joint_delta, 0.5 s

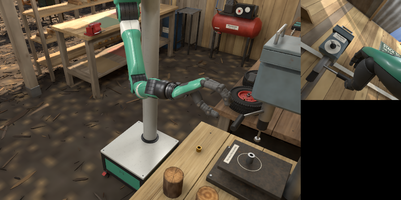R joints -51 34 88 69 -41 -53, 431 731 414, 0 91 -42, 0 42 91, 60, tips 21 18 153, 30 98 155, 5 98 154. Camera 1102 938 885, -66 -50 -56, -61 79 0

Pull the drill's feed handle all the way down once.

R521480562479466548501t500500500i500500500m501501500
